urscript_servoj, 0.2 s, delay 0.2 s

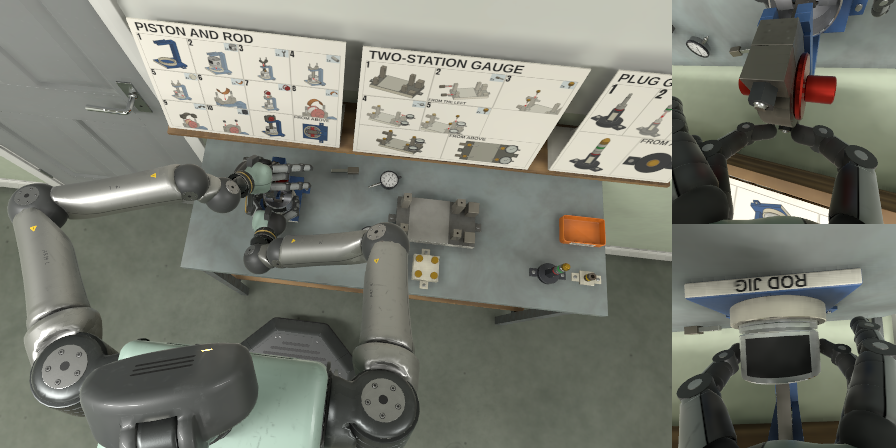R joints 64 5 -121 88 -5 -82 36, 561 60 56, 87 0 -50, 0 100 0, 77, tips 0 -52 145, 23 78 145, 0 43 145, -23 77 145. L joints 75 40 -91 115 -44 -45 40, 601 53 215, 65 -29 -70, 27 95 -15, 14, tips 0 16 129, 23 -102 129, 0 -15 130, -23 -98 133. Torso joints 849. Base. Camera 156 -157 1307, 27 3 -96, 12 -99 0
servoj([1.1163, 0.0789, -2.1190, 1.5275, -0.0918, -1.4317, 0.6365]) # right
rq_move(99) # right
set_thumb([0.000, -0.052, 0.145]) # right
set_index([0.023, 0.078, 0.145]) # right
set_middle([0.000, 0.043, 0.145]) # right
set_ring([-0.023, 0.077, 0.145]) # right
servoj([1.3053, 0.7001, -1.5865, 2.0032, -0.7752, -0.7910, 0.6991]) # left
rq_move(227) # left
set_thumb([0.000, 0.016, 0.129]) # left
set_index([0.023, -0.102, 0.129]) # left
set_middle([0.000, -0.015, 0.130]) # left
set_ring([-0.023, -0.098, 0.133]) # left
set_torso([0.849])
set_base([0.000, 0.000, 0.0000])

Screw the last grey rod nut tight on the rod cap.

servoj([1.1183, 0.0822, -2.1171, 1.5329, -0.0934, -1.4327, 0.6359]) # right
rq_move(130) # right
set_thumb([0.000, -0.038, 0.144]) # right
set_middle([0.000, 0.023, 0.142]) # right
set_ring([-0.023, 0.078, 0.145]) # right
servoj([1.4467, 0.5145, -1.5892, 1.8485, -1.1880, -0.6062, 1.1194]) # left
set_thumb([0.000, 0.017, 0.129]) # left
set_ring([-0.023, -0.103, 0.129]) # left
set_torso([0.848])
set_base([0.000, 0.000, -0.0006])
